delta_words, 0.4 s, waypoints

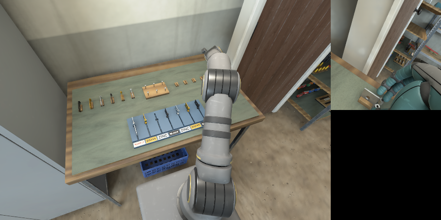R 288 565 701, -5 95 32, 94 -6 33, 19, tips 13 23 104, 20 56 105, 5 55 105. Base. Camera 623, 0 79 61, 100 0 0

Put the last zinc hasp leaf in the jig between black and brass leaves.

R right 14 down 2 away 20 tipaway 1t500500500i500500500m500500500 B500500500
